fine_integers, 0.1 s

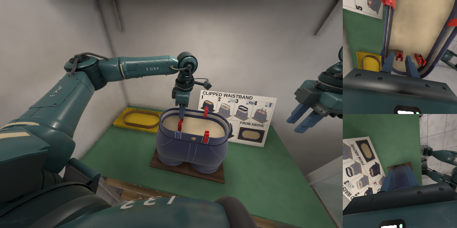R 498 -210 357, -1 0 -100, -98 -22 1, 32. L 482 157 286, 0 0 -100, -98 -21 0, 31. Base. Head 25 40. Camera 106 36 609, 69 32 -64, 42 -91 0
49771,-21010,35658,24468,-19604,-209,3175,48175,15683,28648,24458,-19685,-46,3088,0,0,0,4356,6985

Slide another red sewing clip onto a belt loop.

49771,-21014,35655,24469,-19604,-210,3175,48230,15715,28037,24411,-19661,-77,191,-6,6,0,4331,6987
